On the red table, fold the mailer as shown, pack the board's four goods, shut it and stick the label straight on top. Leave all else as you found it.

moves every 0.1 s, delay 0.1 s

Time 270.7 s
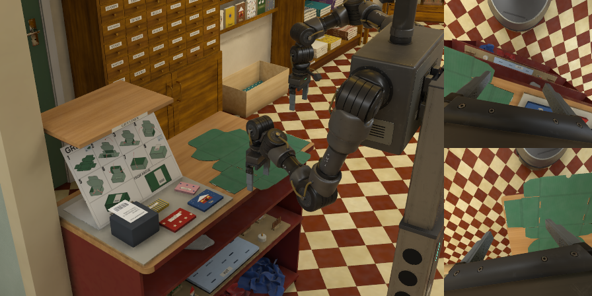C530 R578757786500600500449500414110e631662800 L532784683500600500448500415110e573754621

hold
R500497500 L500497500
R500490500e500491500 L500490500e500491500
R500483500e500483500 L500483500e500482500
R500480499e500480500 L500481500e501479499
R501486499e500485500 L501486499e501484499
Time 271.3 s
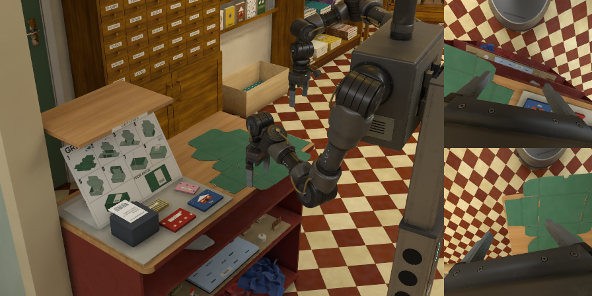C530 R577752786500600500449500414110e631658800 L532779683500600500448500415110e573751622

hold
hold
hold
hold
hold
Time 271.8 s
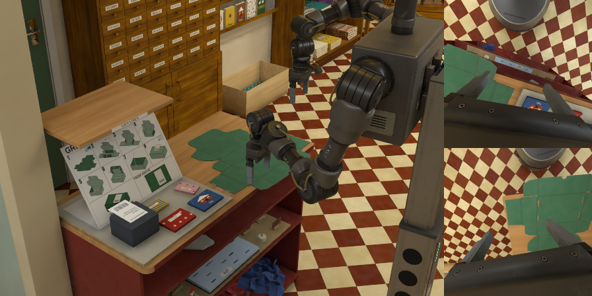C530 R578750786500600500449500414110e631655800 L532777683500600500448500415110e573747621

hold
L498498501501500501500
L491494506502501505500
L479487513504503511500
L468477523508506519500
